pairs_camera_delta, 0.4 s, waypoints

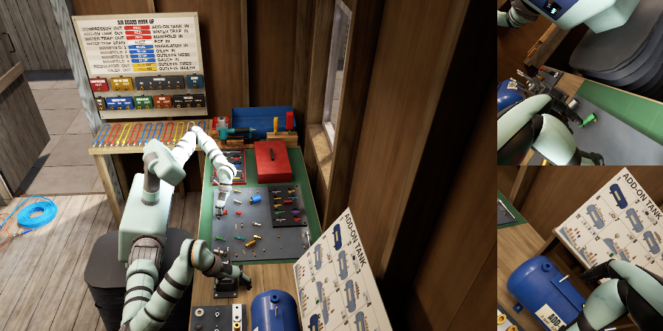R -51 373 1170, 2 80 60, 100 -5 3, 81, tips 13 -10 103, 18 89 104, 3 90 105. L -131 228 1793, 2 79 61, 22 -60 77, 30, tips 12 -10 104, 13 -69 105, 6 -37 62. Base. Camera 1359, -2 -80 -60

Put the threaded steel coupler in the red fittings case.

R: position x=+0 y=+0 z=-1 rotation rx=+0.1 ry=+0.0 rz=-0.1 thumb thumb_x=+0 thumb_y=+0 thumb_z=+0 index index_x=+0 index_y=+0 index_z=+0 | L: position x=+8 y=+100 z=-119 rotation rx=-0.8 ry=+3.5 rz=+2.5 grip=-1 thumb thumb_x=+0 thumb_y=+0 thumb_z=+0 index index_x=+0 index_y=+0 index_z=+0 middle middle_x=+0 middle_y=+0 middle_z=-1 | base forward=+0 left=+0 turn_left=+0.0
